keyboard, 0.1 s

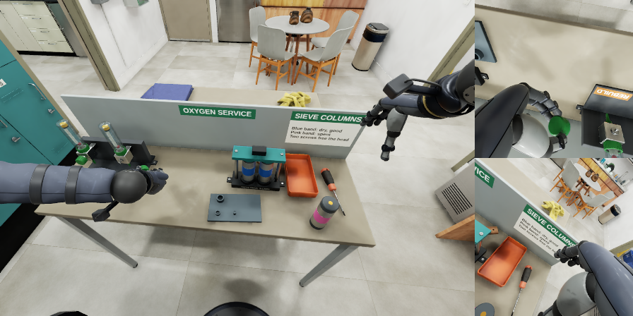R 325 312 350, 0 100 0, 8 0 100, 96, tips 15 -12 123, 21 106 124, 4 106 125, -13 107 122, -28 104 102. L -302 506 396, -53 24 81, -46 -88 -4, 24, tips 15 -27 124, 24 -66 125, 6 -67 125, -10 -42 56, -22 -42 51. Base. Camera 1515, 0 74 67, 100 0 0

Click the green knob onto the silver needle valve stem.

L> a7 r1 w1 e3 j3 x15
